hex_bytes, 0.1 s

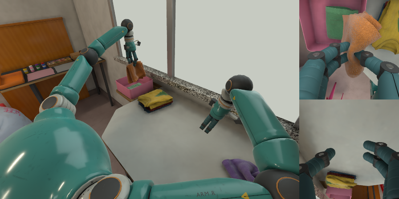R 222 470 478, -16 94 29, -70 10 -71, 49, tips 0 -33 145, 12 32 146, -12 33 146. L -143 360 981, 1 100 -1, 64 -1 -77, 5, tips 0 17 146, 12 -5 147, -12 -5 148. Base. Camera 598, -4 56 83, 100 8 0

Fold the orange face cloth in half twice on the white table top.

8008008008008008009C08008008008008008008008008008007D8862800800800FFA800800800800800800800800800800800800
